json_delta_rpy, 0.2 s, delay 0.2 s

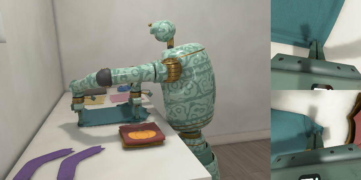R 306 129 834, 1 -1 -100, -39 92 -1, 4. L 622 223 825, 0 0 -100, -38 93 0, 2. Base. Camera -25 1391 1282, 25 -94 -22, -97 -24 -6

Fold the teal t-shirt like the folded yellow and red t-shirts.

{"right": {"position": {"x": 3.1, "y": -9.0, "z": 11.7}, "grip": 0.06}, "left": {"position": {"x": 2.2, "y": -4.2, "z": 7.2}, "grip": 0.00}}
